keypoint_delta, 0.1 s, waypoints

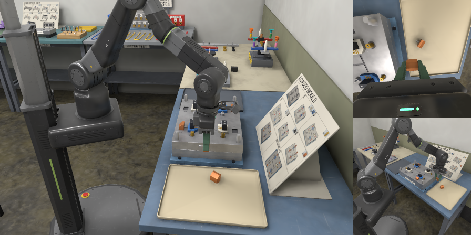R 90 561 814, 0 100 0, -15 0 -99, 30. Base. Camera 687, -1 49 87, 100 2 0

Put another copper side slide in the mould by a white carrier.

R547473554498499489501499511 B500500500
